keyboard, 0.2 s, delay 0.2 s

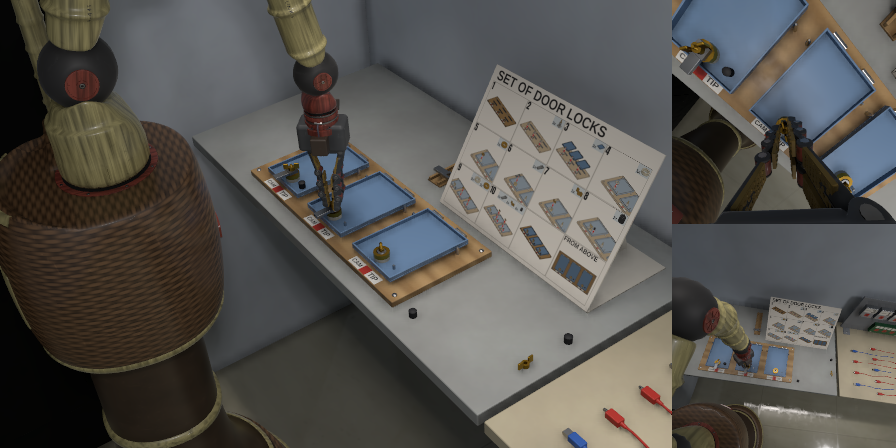R -118 1068 1491, 0 100 0, 98 0 -19, 11. Base. Camera 1959, -6 61 79, 99 10 0

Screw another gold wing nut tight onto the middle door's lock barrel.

> e17 z29
